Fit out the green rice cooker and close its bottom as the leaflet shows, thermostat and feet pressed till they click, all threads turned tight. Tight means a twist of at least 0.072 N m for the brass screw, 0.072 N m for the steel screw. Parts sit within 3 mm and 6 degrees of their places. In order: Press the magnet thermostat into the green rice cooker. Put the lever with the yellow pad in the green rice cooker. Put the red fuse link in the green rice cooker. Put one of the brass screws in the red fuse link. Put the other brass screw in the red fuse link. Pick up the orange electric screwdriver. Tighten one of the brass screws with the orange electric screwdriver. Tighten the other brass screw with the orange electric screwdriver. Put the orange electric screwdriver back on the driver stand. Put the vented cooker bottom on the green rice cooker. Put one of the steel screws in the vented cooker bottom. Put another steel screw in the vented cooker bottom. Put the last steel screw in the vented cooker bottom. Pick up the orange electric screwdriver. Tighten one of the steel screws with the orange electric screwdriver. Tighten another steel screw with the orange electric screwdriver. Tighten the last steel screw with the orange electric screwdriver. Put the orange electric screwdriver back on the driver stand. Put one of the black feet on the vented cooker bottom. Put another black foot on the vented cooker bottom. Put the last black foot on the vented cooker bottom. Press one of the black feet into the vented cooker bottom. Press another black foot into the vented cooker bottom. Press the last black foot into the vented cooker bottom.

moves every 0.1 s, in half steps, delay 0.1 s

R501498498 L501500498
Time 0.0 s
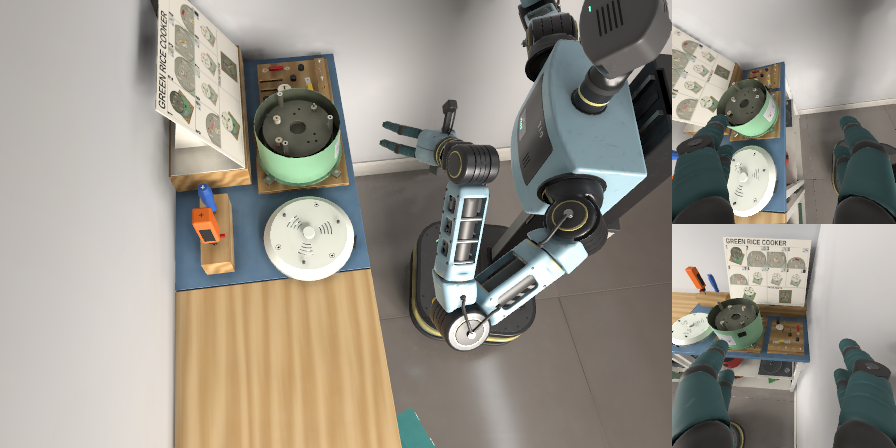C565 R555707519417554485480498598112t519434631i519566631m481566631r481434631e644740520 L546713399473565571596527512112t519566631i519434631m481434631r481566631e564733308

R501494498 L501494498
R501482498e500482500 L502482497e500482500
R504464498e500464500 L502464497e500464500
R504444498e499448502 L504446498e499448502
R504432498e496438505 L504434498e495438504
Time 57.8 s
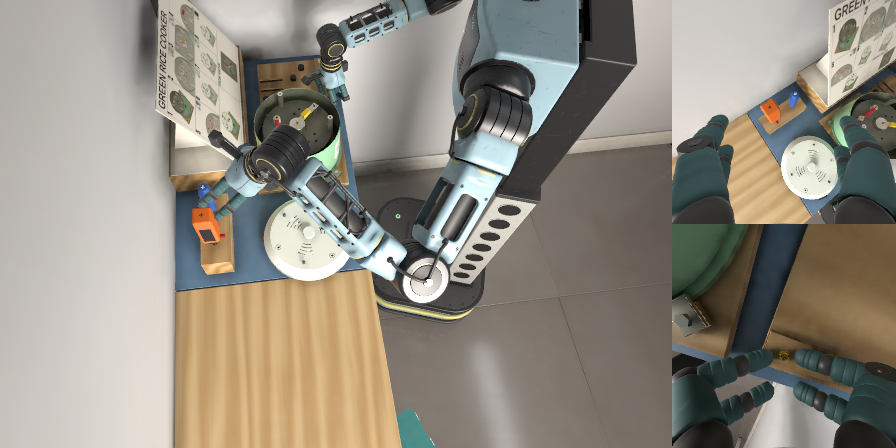C565 R503798496500600500450500587017t519483609i519517609m481517609r481483609e573722518 L455703366450582527547500588112t519566631i519434631m481434631r481566631e539700321

hold
Ri500501499
hold
hold
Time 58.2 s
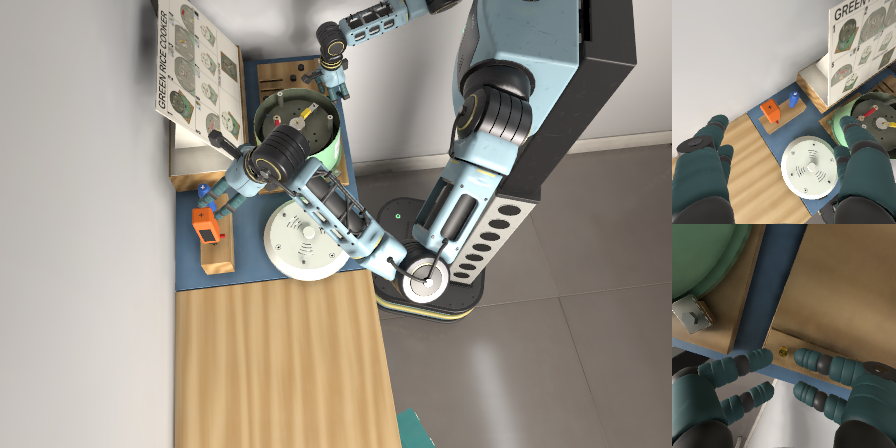C565 R503796496500600500451500587017t519483610i519517609m481517609r481483609e573722519 L455703366449582527547500588112t519566631i519434631m481434631r481566631e539700321

hold
hold
R503498500
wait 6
Rt500505499i500495500m500495500r500505500
hold
Rt500505500m500495500r500505500
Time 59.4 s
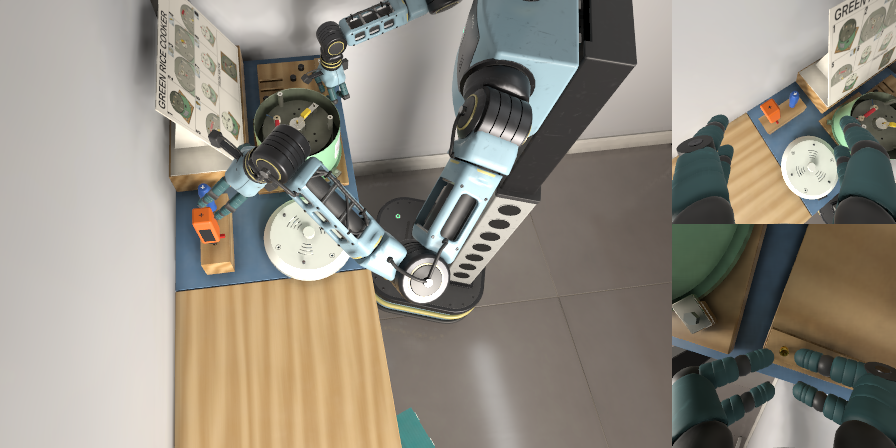C565 R503796496500600500451500587014t519485609i519516609m481515609r481484609e573722519 L455703366449582527547500588112t519566631i519434631m481434631r481566631e539700321

Rt500505500i500495500m500495500r500505500
Rt500505500i500495500m500495500r500505500
Rt500505500m500495500r500505500
Rt500505500i500495500m500495500r500505500
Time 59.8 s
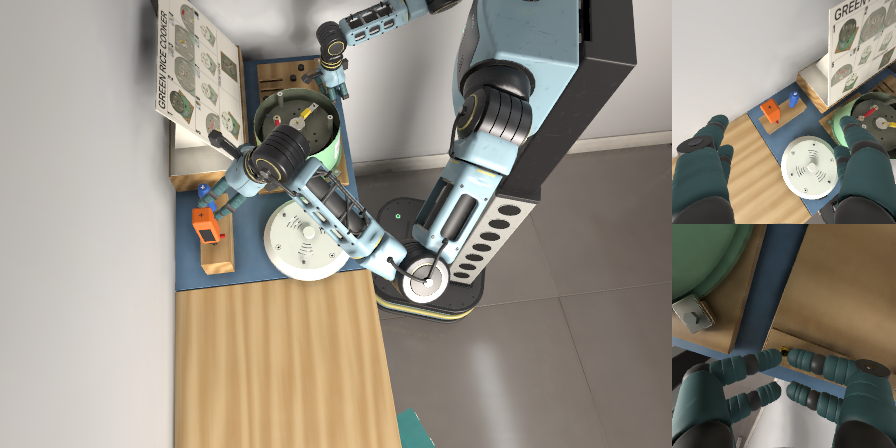C565 R503796496500600500450500587002t519491609i519510609m481509609r481490609e573722519 L455703366449582527547500588112t519566631i519434631m481434631r481566631e539700321

Ri500495500m500496500r500505500
Rt500500499i500499500m500499500r500501500
R502500501t500502498i500497497m500498498r500502498
Rt500503497i500496496m500497497r500503497
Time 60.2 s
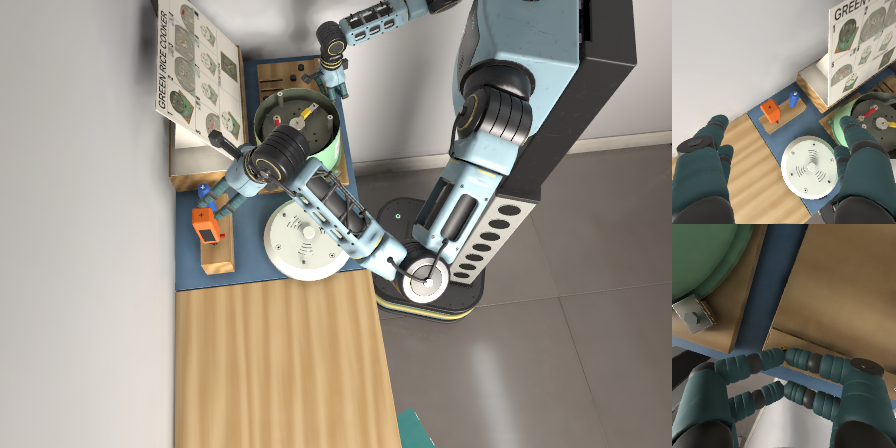C565 R503796496500600500451500587000t519493610i519508610m481507610r481493610e573722519 L455703366449582527547500588112t519566631i519434631m481434631r481566631e539700321

Rm500496497r500504497
Ri500495497
hold
hold
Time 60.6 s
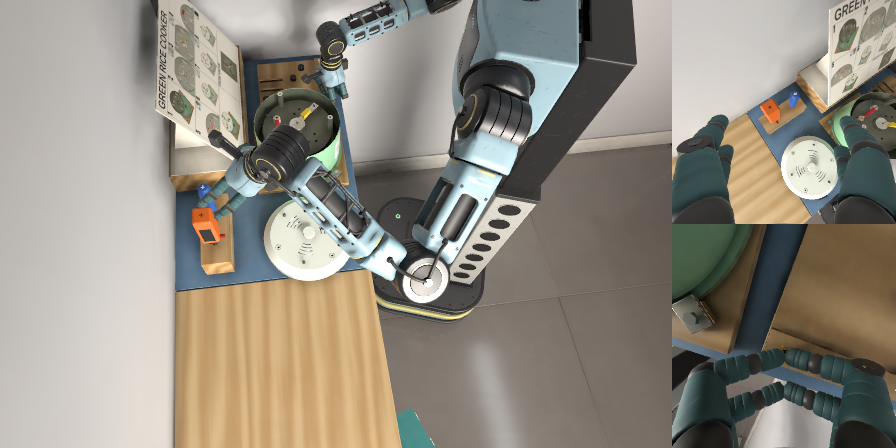C565 R503796496500600500451500587000t519493609i519509609m481506609r481494609e573722519 L455703366449582527547500588112t519566631i519434631m481434631r481566631e539700321

R502492501
R502482501
R502462501
R501442498
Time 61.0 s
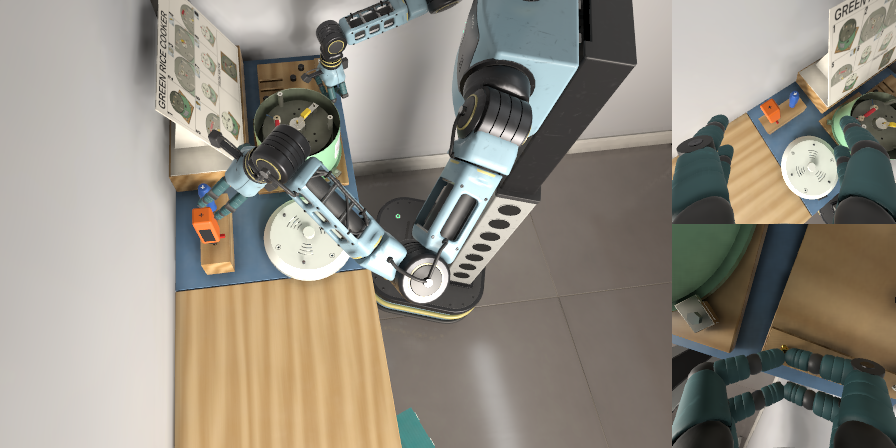C565 R503795496500600500450500587000t519493609i519509609m481506609r481494609e573721519 L455703366450582527547500588112t519566631i519434631m481434631r481566631e539700321

R494416488500494500500
R488392476500488500500
R482374467500482500500e466480513
R478366459500480500500e455478507
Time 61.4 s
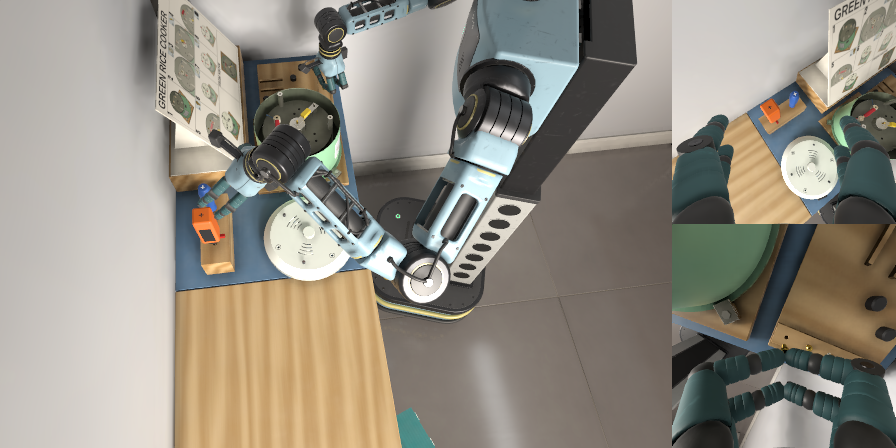C565 R501782494499600500447500585000t519493609i519509609m481506609r481494609e573720521 L455703366449582527547500588112t519566631i519434631m481434631r481566631e539700321

R472368450501476498500
R467378437500472497500
R455404416500468497500
R444434397498466499500
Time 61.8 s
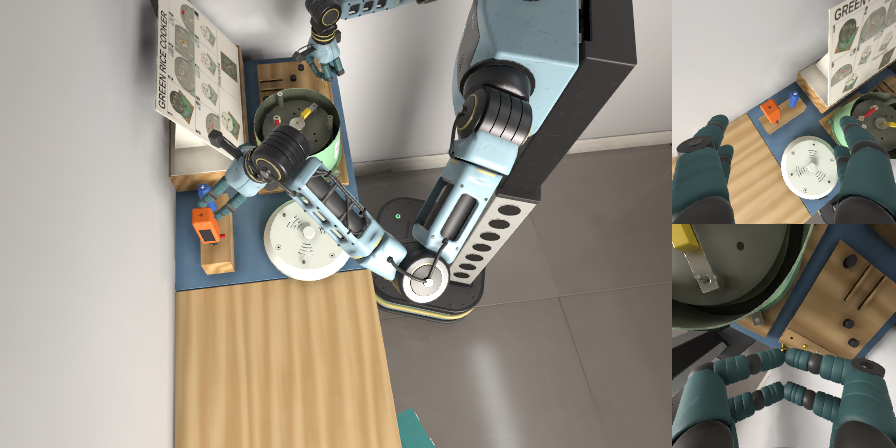C565 R496762486500600500437500577000t519493609i519509609m481506609r481494609e566717521 L455703366449582527547500588112t519566631i519434631m481434631r481566631e539700321

R436470384500466500500
R433496377500466500500
R433512375500466500500
R434518373499466502500
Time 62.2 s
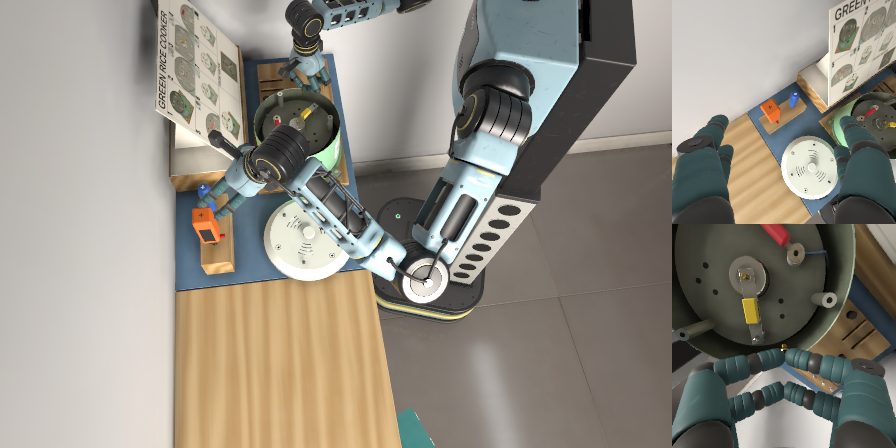C565 R486757468501600500424500565000t519493609i519509609m481506609r481494609e552714510 L455703366449582527547500589112t519566631i519434631m481434631r481566631e539700321

R434520376499468502500
R438520384499470502500
R450518402500474503500
R462514426499480504500
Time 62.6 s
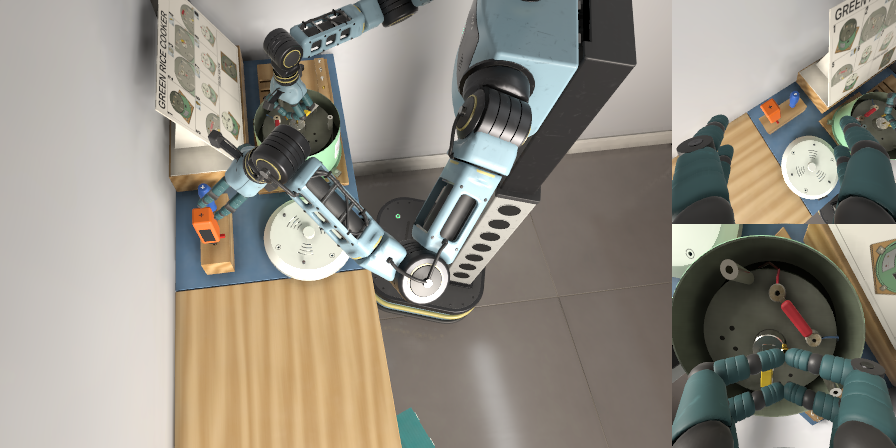C565 R476760448502600500414501551000t519493609i519509609m481506609r481494609e540708492 L455703366449582527547500589112t519566631i519434631m481434631r481566631e539700321

R478508455499486504500
hold
Rt500503499i500495496
hold
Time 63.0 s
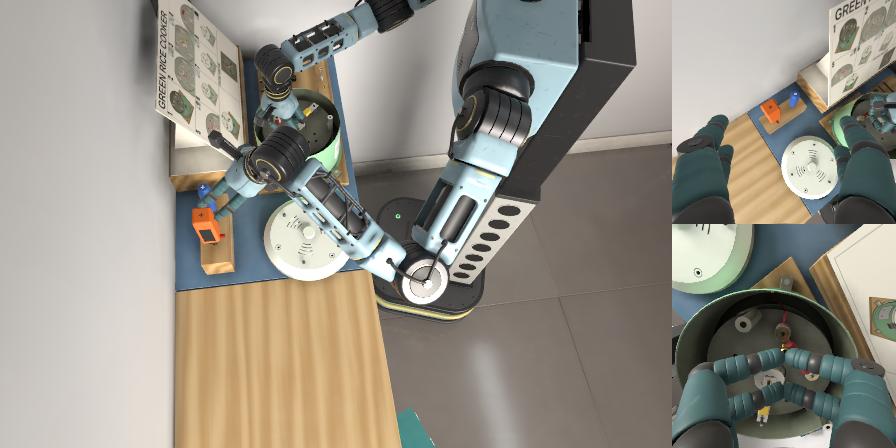C565 R472761441500600501410500544000t519493609i519509609m481506609r481494609e536703482 L455703366449582527547500588112t519566631i519434631m481434631r481566631e539700321

hold
hold
hold
hold
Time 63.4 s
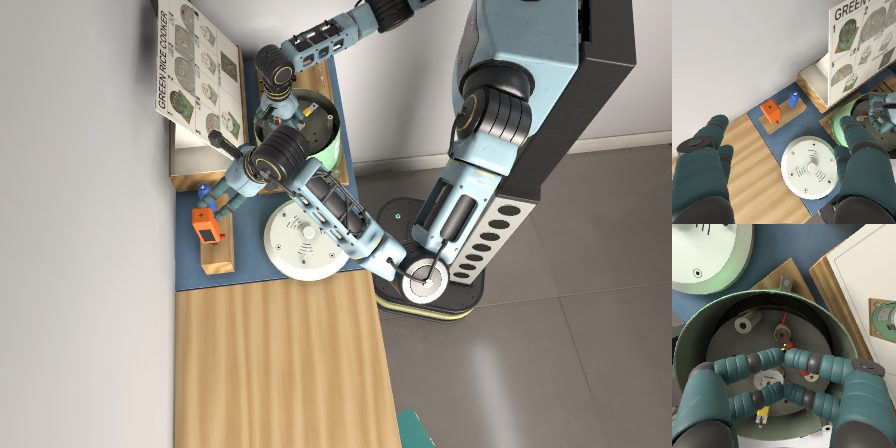C565 R472762441500600500410500544000t519493610i519508609m481506609r481494609e536703482 L455703366450582527547500588112t519566631i519434631m481434631r481566631e539700321

hold
hold
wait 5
R501502498496500495500
R501504496495500489500
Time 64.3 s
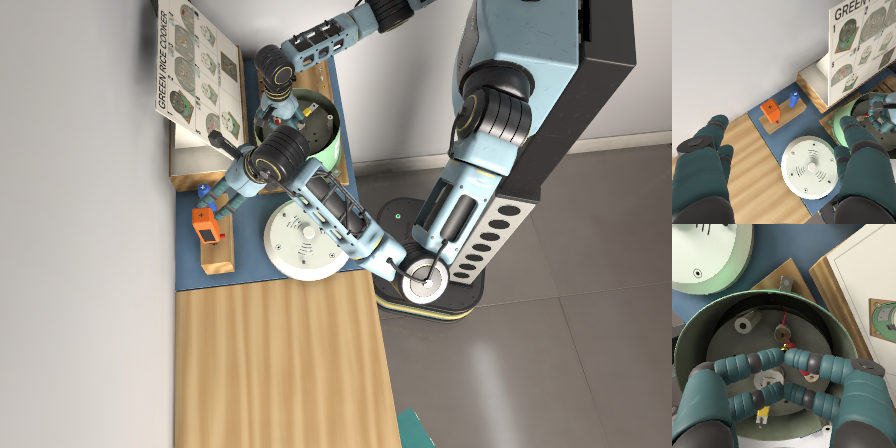C565 R472762441500600500410500544000t519493610i519508609m481506609r481494609e536703482 L455703366450582527547500588112t519566631i519434631m481434631r481566631e539700321

R500508493492500484500
R500510493491500481500
R504510495493500485500
R505510496494500491500
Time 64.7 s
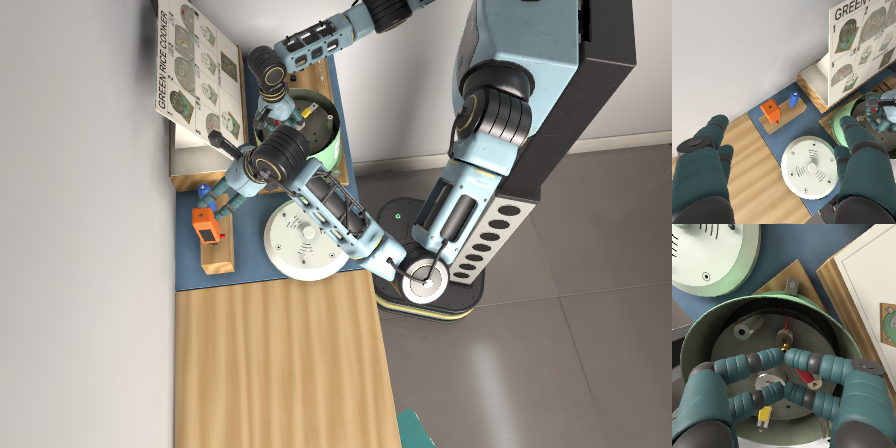C565 R471763439508600496410509543000t519493610i519508609m481506609r481494609e534699478 L455703366449582527547500588112t519566631i519434631m481434631r481566631e539700321

hold
hold
R503500502
hold
hold
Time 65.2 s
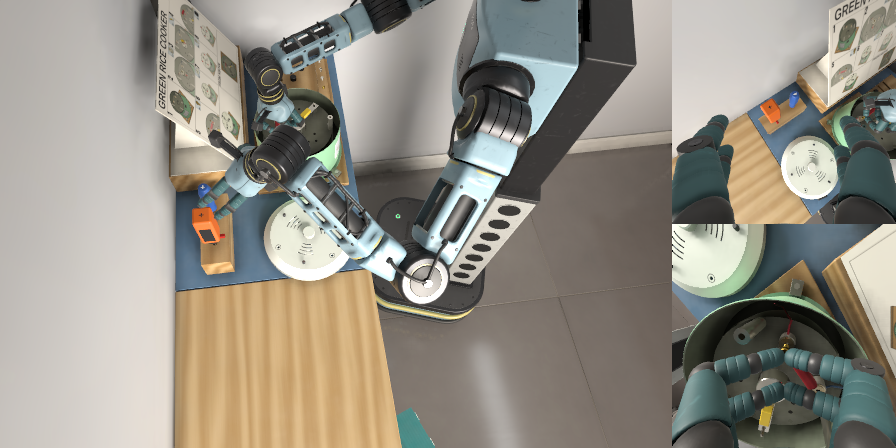C565 R472765439511599495411512543000t519493610i519508609m481506609r481494609e534697475 L455703366449582527547500588112t519566631i519434631m481434631r481566631e539700321

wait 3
R505498504
hold
hold
Rt500504497i500496498
hold
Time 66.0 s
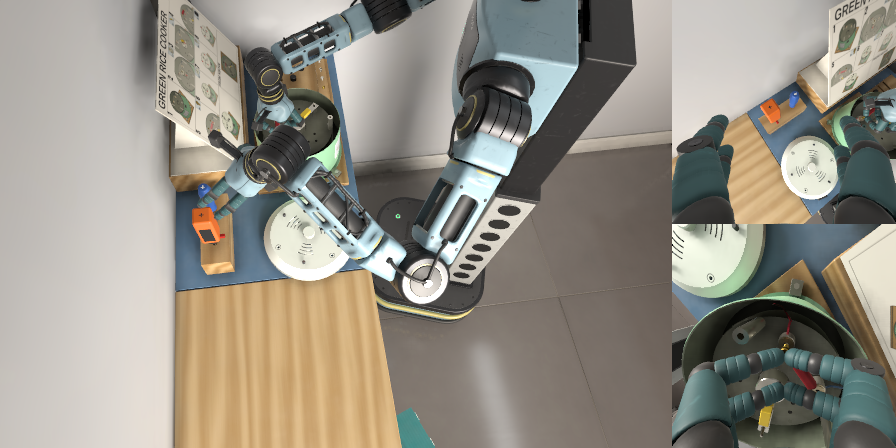C565 R471765439511599495411512543000t519493610i519508609m481506609r481494609e534697475 L455703366450582527547500588112t519566631i519434631m481434631r481566631e539700321

hold
hold
hold
R505500504
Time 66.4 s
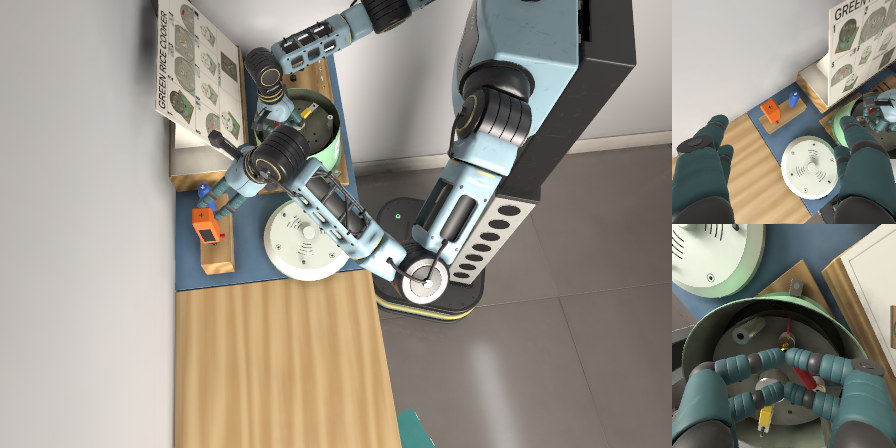C565 R472765439511599495411512543000t519494610i519509610m481506609r481494609e534697475 L455703366450582527547500588112t519566631i519434631m481434631r481566631e539700321

R505502504
R505504504
hold
R504504501
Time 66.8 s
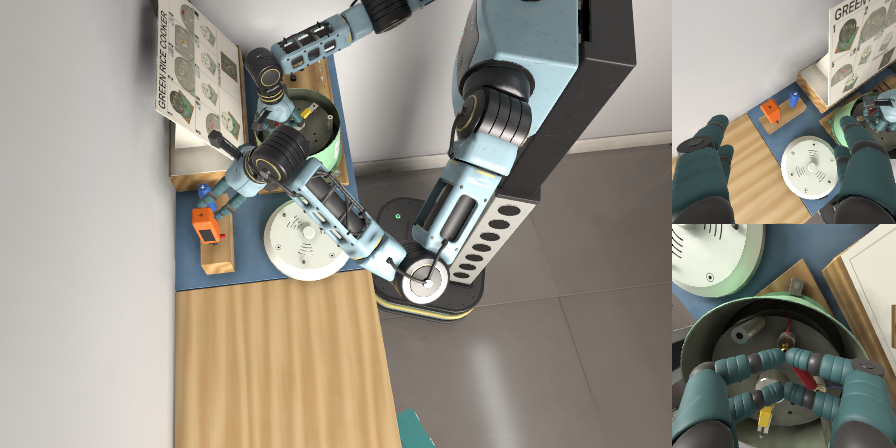C565 R472765439511599495411512543000t519494610i519509610m481506609r481494609e534697476 L455703366450582527547500588112t519566631i519434631m481434631r481566631e539700321

hold
R503498502
Rt500502498i500495496
hold
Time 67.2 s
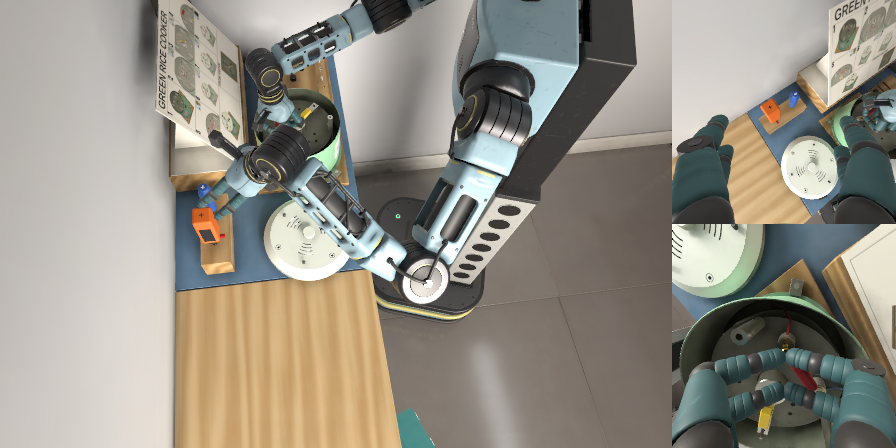C565 R472765439511599495411512543000t519494609i519509610m481506609r481494609e534697475 L455703366449582527547500588112t519566631i519434631m481434631r481566631e539700321

hold
hold
hold
R506494502
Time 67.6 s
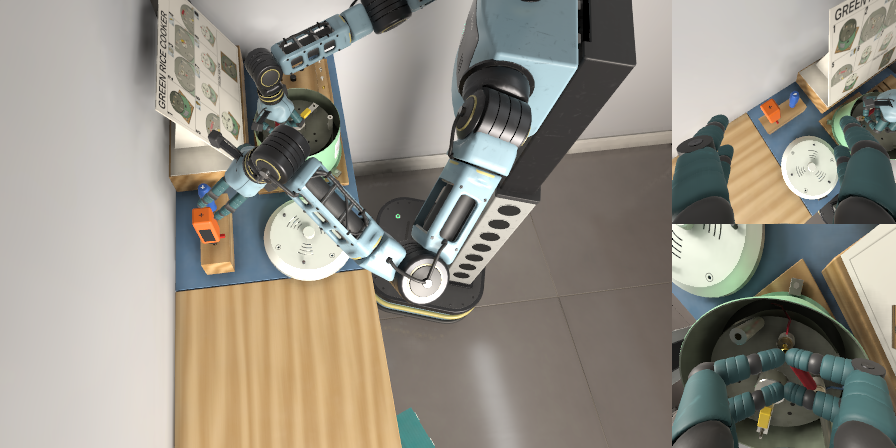C565 R471765439511599495411512543000t519494609i519509609m481506609r481494609e534697475 L455703366450582527547500588112t519566631i519434631m481434631r481566631e539700321

R504490501
R503488502
R505486504500500503500
R505486506504500508500
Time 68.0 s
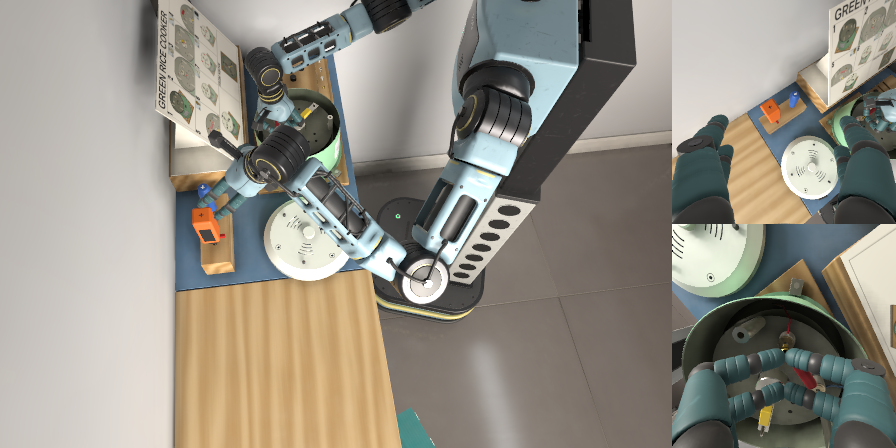C565 R472764439511599495411512543000t519494609i519509609m481506609r481494609e534697476 L455703366450582527547500588112t519566631i519434631m481434631r481566631e539700321

R510486507507500515500
R511488508508500516500
R513490509508500516500
R510492507506500512500
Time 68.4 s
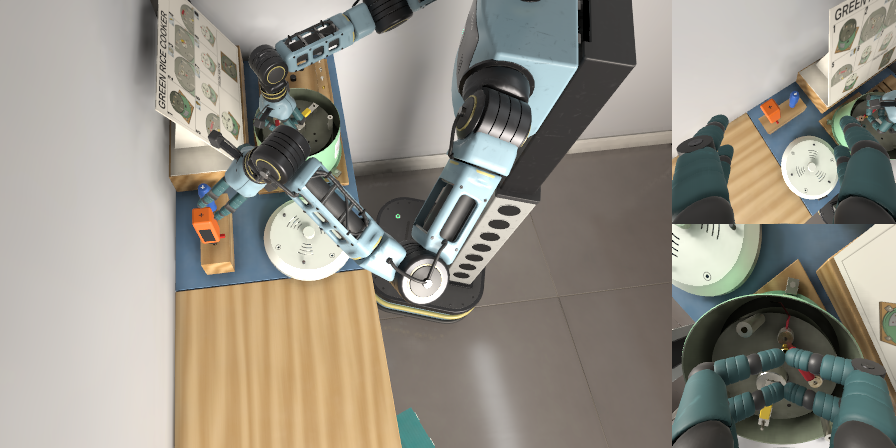C565 R472762440505600497410506544000t519494609i519509609m481506609r481494609e535701480 L455703366450582527547500588112t519566631i519434631m481434631r481566631e539700321

hold
hold
hold
hold
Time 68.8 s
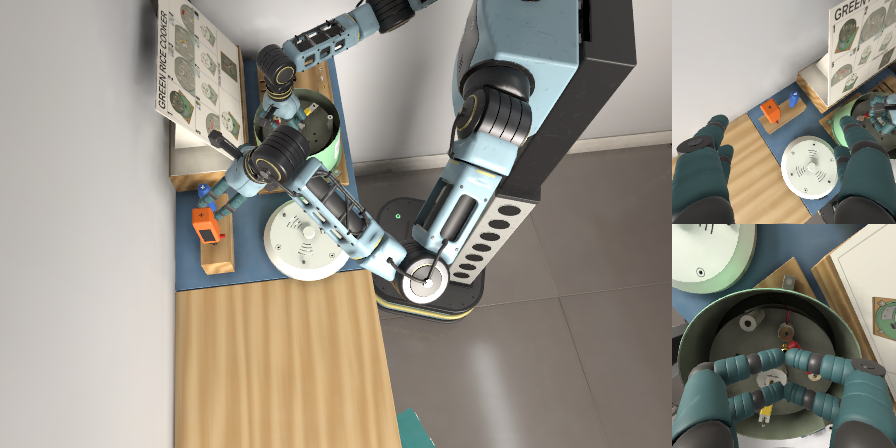C565 R473761440500600500410500544000t519494609i519509609m481506609r481494609e537704483 L455703366450582527547500588112t519566631i519434631m481434631r481566631e539700321

hold
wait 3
R500506497
R496514492
R494516491
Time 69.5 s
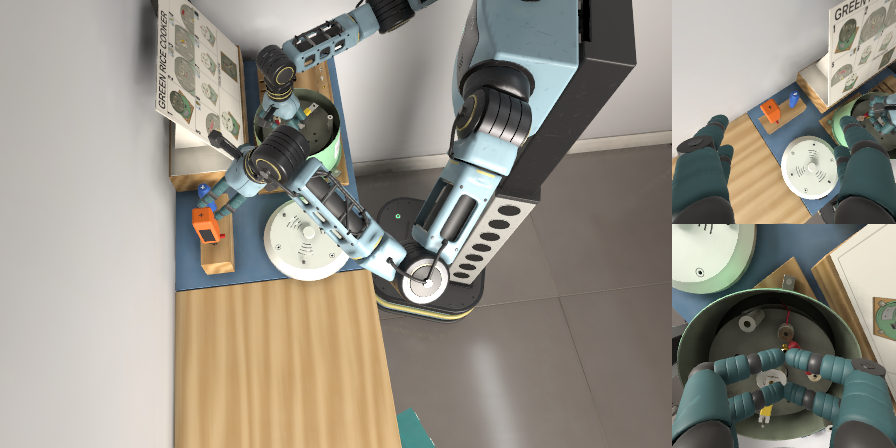C565 R473762440500600500410500544000t519494609i519509609m481506609r481494609e537704482 L455703366449582527547500588112t519566631i519434631m481434631r481566631e539700321

R497514493
hold
R503504500
hold
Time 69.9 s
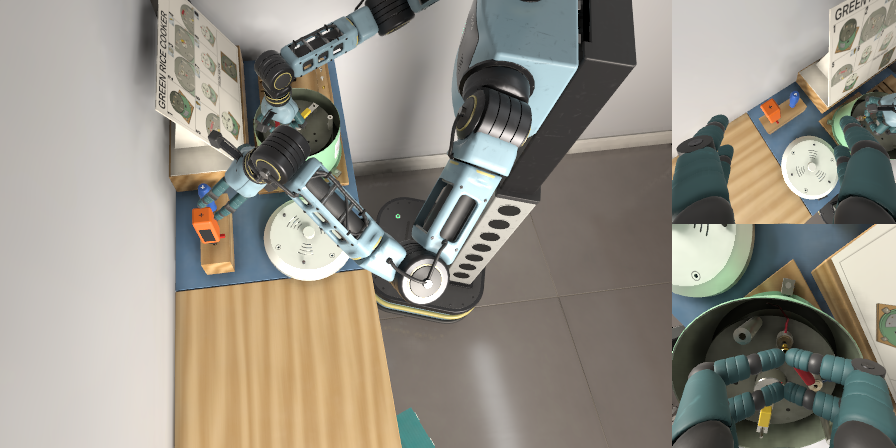C565 R472764439500600500410500544000t519494609i519509609m481506609r481494609e536703480 L455703366450582527547500588112t519566631i519434631m481434631r481566631e539700321

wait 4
R503500502
hold
R503502502t500502499i500494496
R503502502
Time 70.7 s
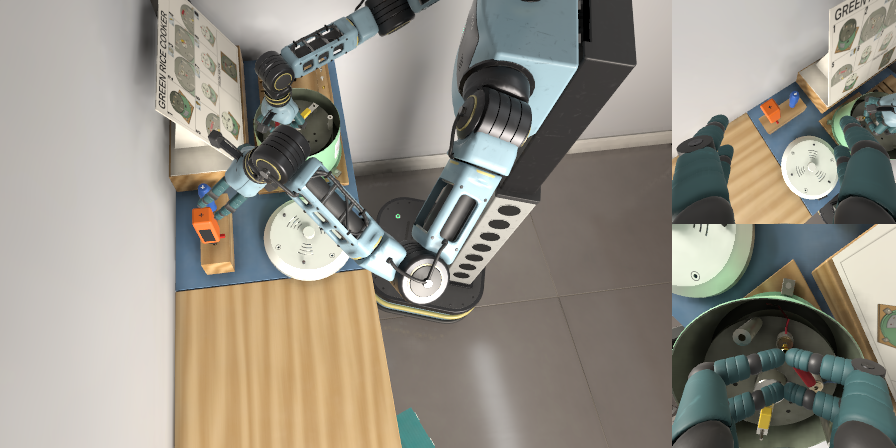C565 R472765439500600500410500544000t519494609i519509609m481506609r481494609e536703480 L455703366450582527547500588112t519566631i519434631m481434631r481566631e539700321

hold
R502502501
R502502501
R503504502
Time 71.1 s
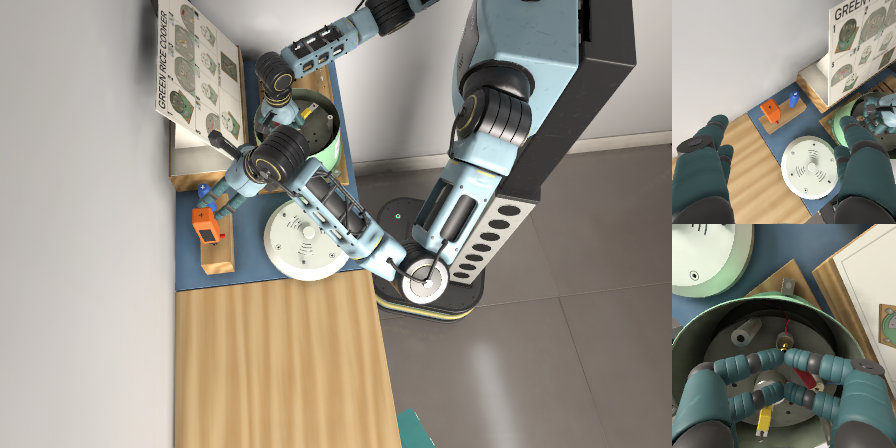C565 R472765439500600500410500544000t519493610i519508609m481506609r481494609e537703480 L455703366450582527547500588112t519566631i519434631m481434631r481566631e539700321

R503504502
hold
R502498501
hold
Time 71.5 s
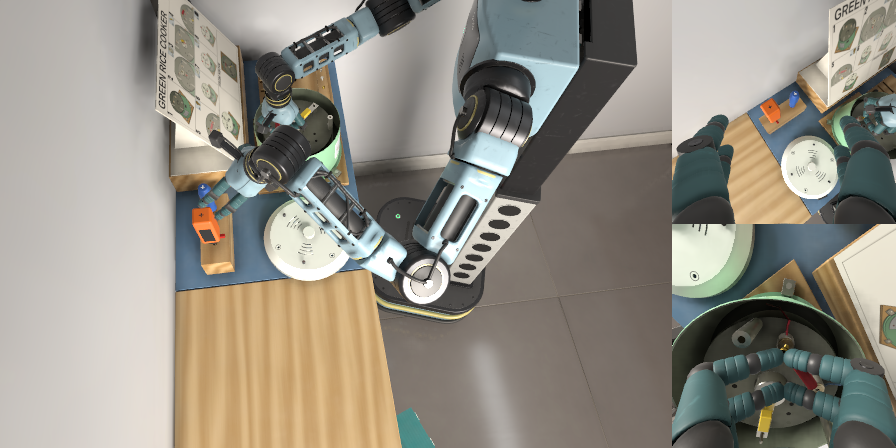C565 R472765439500600500410500543000t519492610i519508608m481506609r481494609e537703479 L455703366449582527547500588112t519566631i519434631m481434631r481566631e539700321

hold
R503498502
hold
Ri500497498
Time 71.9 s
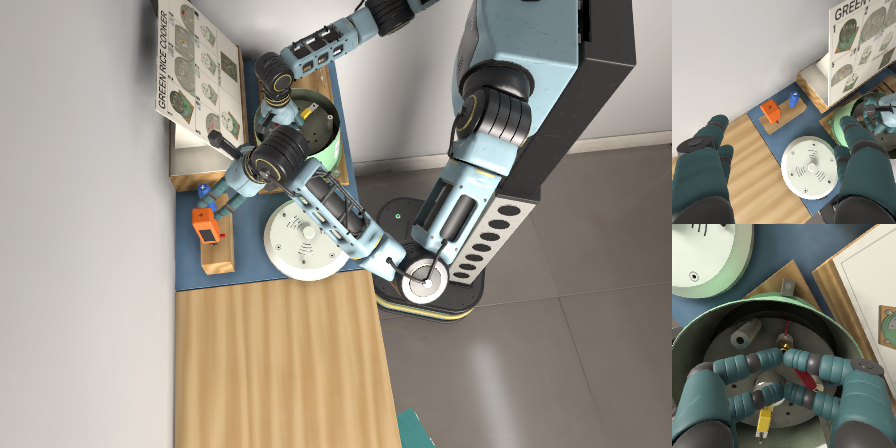C565 R471765439500600500410500544000t519492610i519507608m481506609r481494609e536703479 L455703366450582527547500588112t519566631i519434631m481434631r481566631e539700321

R503496502
R503494502
R503490502t500504497
R503488502
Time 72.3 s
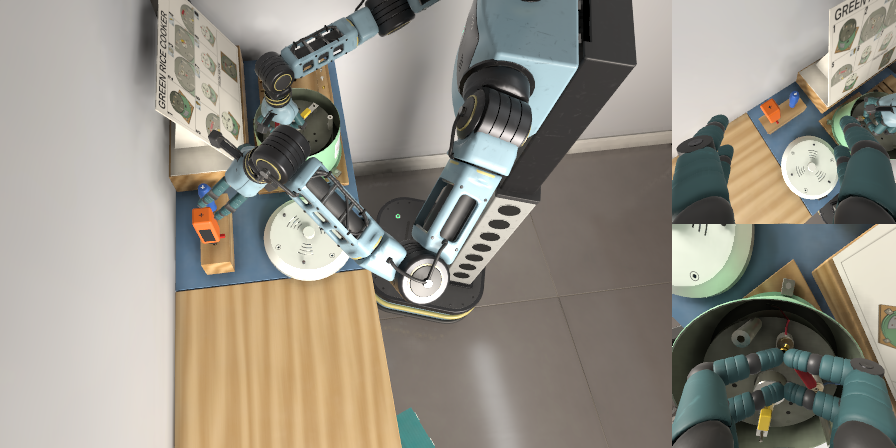C565 R471765439500600500410500544000t519493610i519508608m481506609r481494609e536703479 L455703366450582527547500588112t519566631i519434631m481434631r481566631e539700321

R504486505
R509482511
R511482515
R511486513
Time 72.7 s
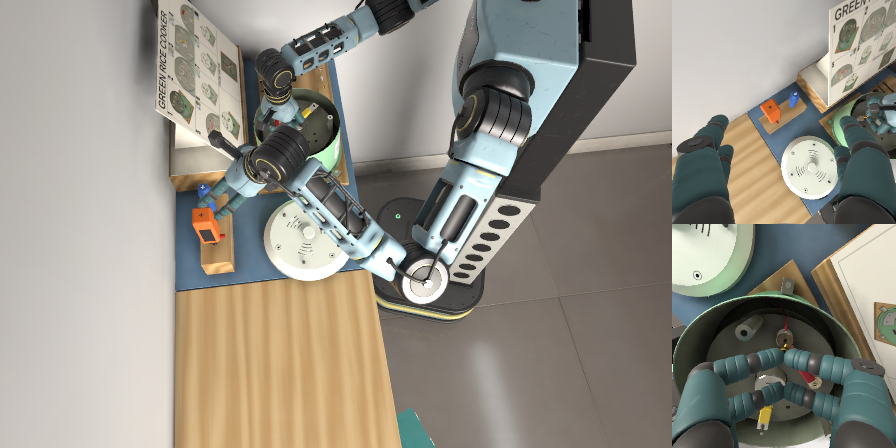C565 R472763440500600500410500544000t519493610i519508608m481506609r481494609e537703481 L455703366450582527547500588112t519566631i519434631m481434631r481566631e539700321

hold
hold
R503498502
hold
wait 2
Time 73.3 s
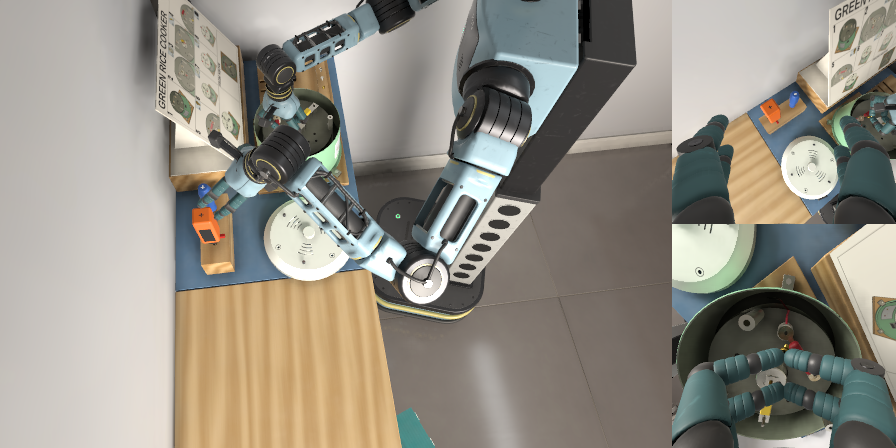C565 R473762441500600500410500544000t519493610i519508608m481506609r481494609e537704483 L455703366450582527547500588112t519566631i519434631m481434631r481566631e539700321

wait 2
R500502500496500495500
R500504497494500488500
R495506494490500483500
R494508491490498480500
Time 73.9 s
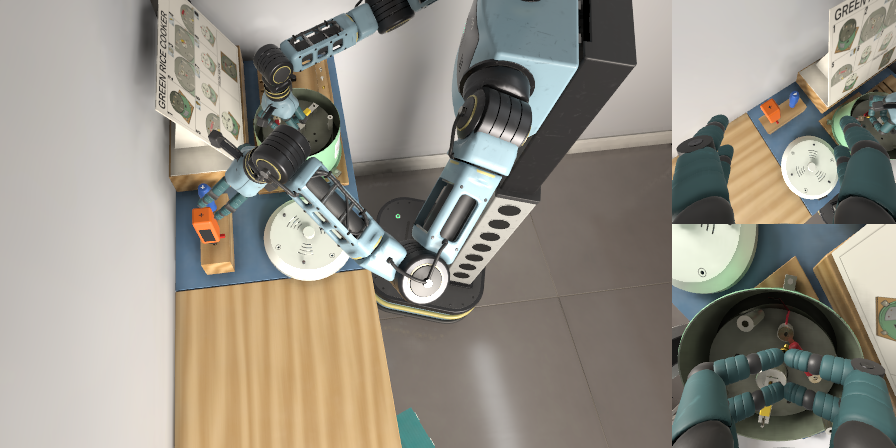C565 R472762440504600498410504544000t519493610i519508608m481506609r481494609e536703482 L455703366449582527547500588112t519566631i519434631m481434631r481566631e539700321

R497510493490498483500t500504497i500497499
R502512497494500488500
hold
hold
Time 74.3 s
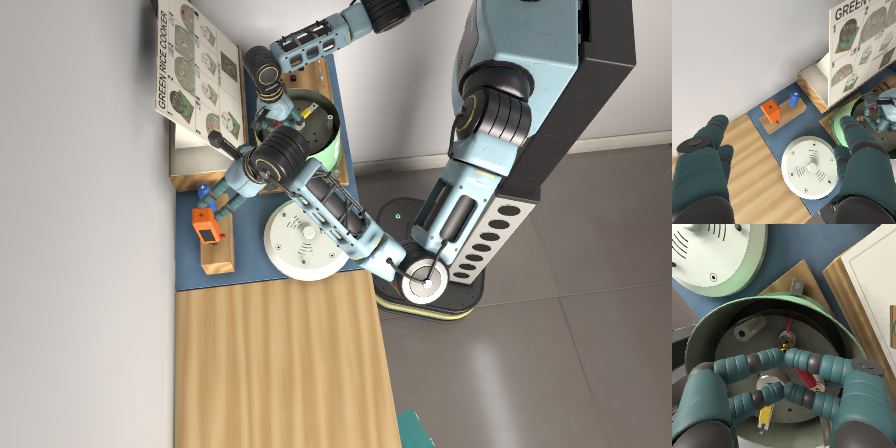C565 R471764439513599494411514543000t519493610i519508609m481506609r481494609e533697475 L455703366450582527547500588112t519566631i519434631m481434631r481566631e539700321

hold
hold
hold
hold
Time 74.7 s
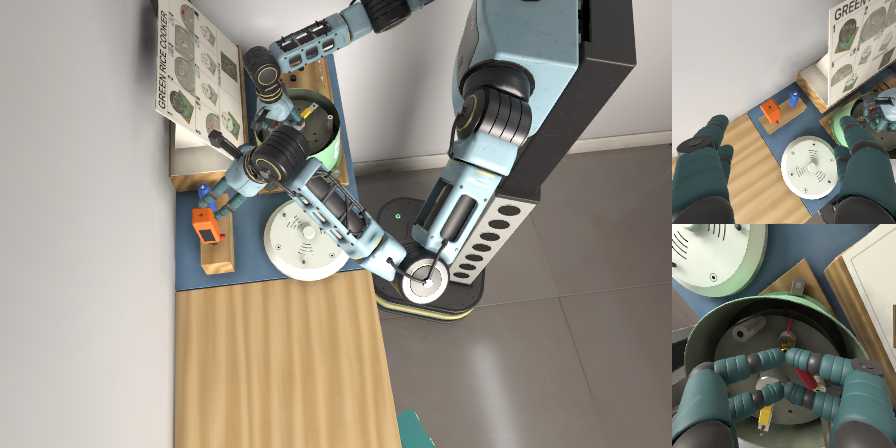C565 R472764439513599494411515543000t519494609i519509610m481506609r481494609e533696474 L455703366449582527547500588112t519566631i519434631m481434631r481566631e539700321

R503500502
hold
R503502502
R504502501i500495497
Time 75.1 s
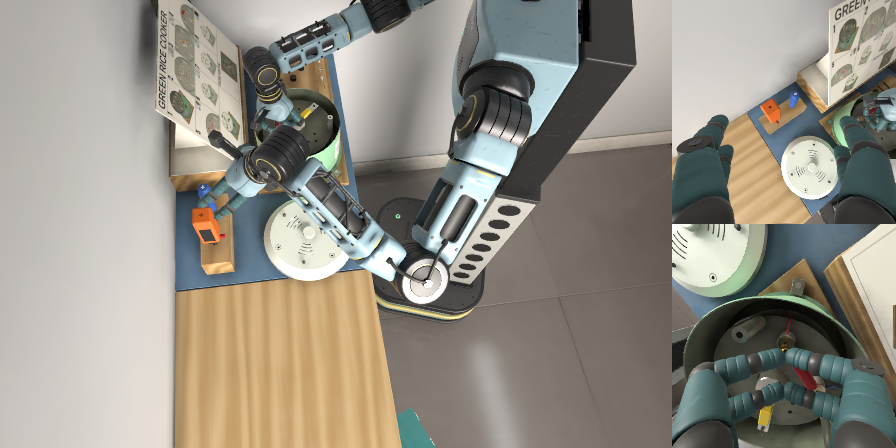C565 R471765439513599494411515543000t519494609i519509610m481506609r481494609e533696474 L455703366450582527547500588112t519566631i519434631m481434631r481566631e539700321

R504502501
R504504501
hold
R505498504
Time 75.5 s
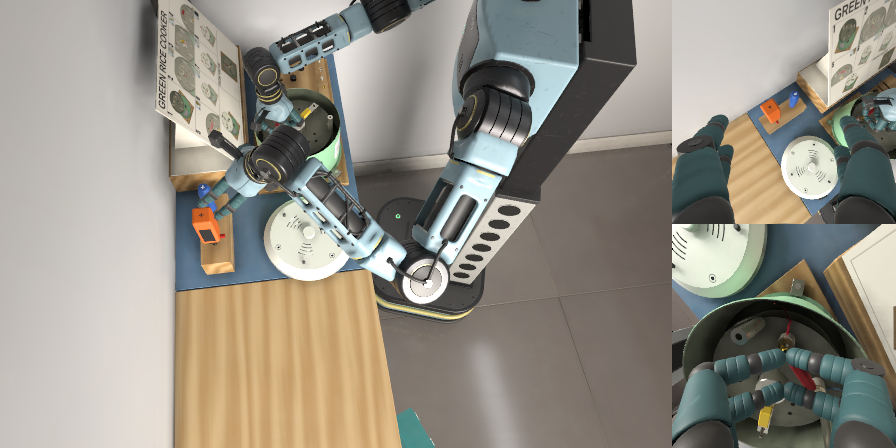C565 R471765439513599493411515543000t519494608i519509610m481506609r481494609e533695474 L455703366449582527547500588112t519566631i519434631m481434631r481566631e539700321

hold
R505496504t500502500i500494495
hold
hold
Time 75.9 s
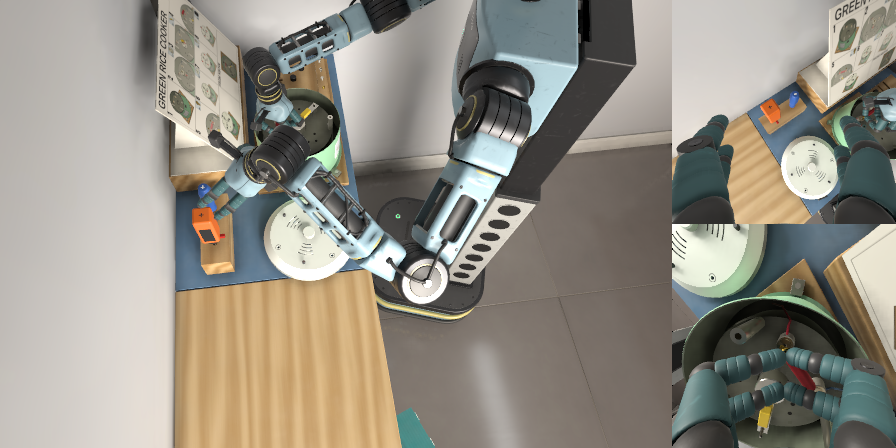C565 R471765439513599494411515543000t519494609i519509610m481506609r481494609e533695474 L455703366450582527547500588112t519566631i519434631m481434631r481566631e539700321

hold
R504494501
R506490502
R505486504
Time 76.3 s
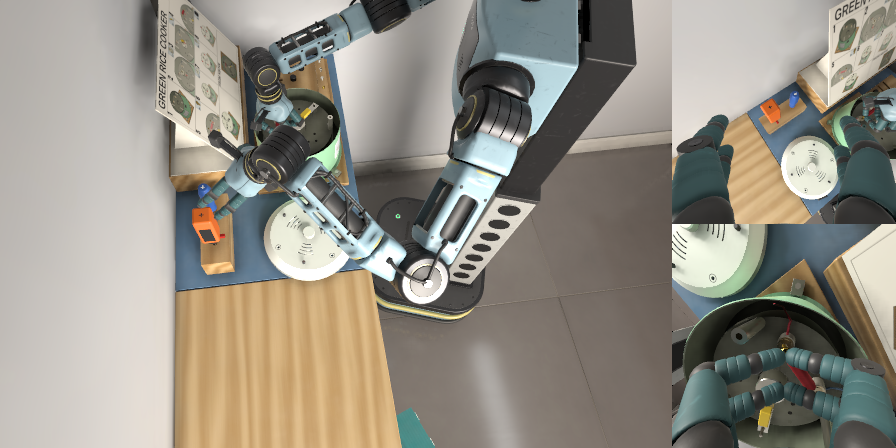C565 R471765439513599494411515543000t519494610i519509610m481506609r481494609e533695474 L455703366450582527547500588112t519566631i519434631m481434631r481566631e539700321

R506486505500500503500
R507486507505500511500
R510488510508498516500
R511490513510498520500
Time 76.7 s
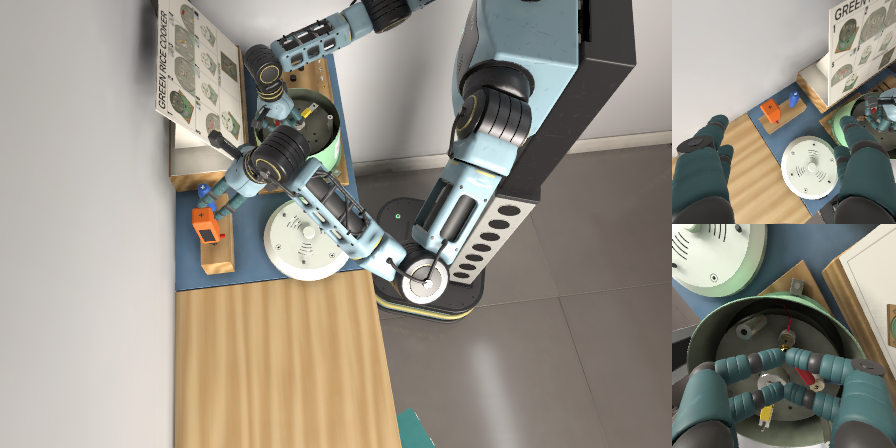C565 R472763439510599495411512543000t519494610i519509610m481506609r481494609e534697476 L455703366450582527547500588112t519566631i519434631m481434631r481566631e539700321

R512490511509500519500
R510494507507500515500
hold
hold
